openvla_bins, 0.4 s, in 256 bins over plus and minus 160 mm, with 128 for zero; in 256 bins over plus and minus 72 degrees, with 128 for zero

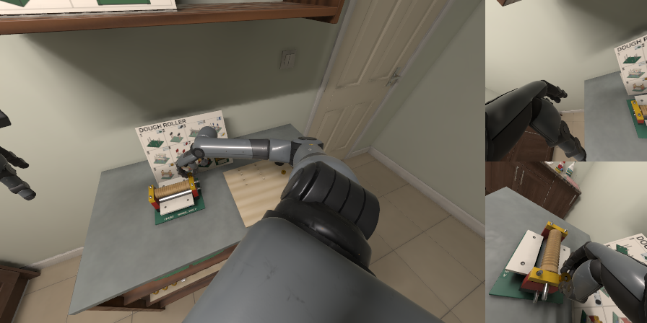R -239 59 741, 0 69 73, -100 2 -2, 14, tips 16 33 122, 25 63 124, 6 64 123, -14 43 56. L -476 38 348, 0 68 73, 80 44 -41, 96, tips 17 13 122, 29 -106 123, 6 -107 125, -18 -107 121. Base. Head -53 47. Camera 711, 0 -68 -73

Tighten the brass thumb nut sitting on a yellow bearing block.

128 128 128 128 128 129 1 128 128 128 128 128 128 128 128 128 128 128 128 128 128 128 128 128 128 255 128 128 128 128 128 128 128 128 128 128 128 128 128 128 128 128 128
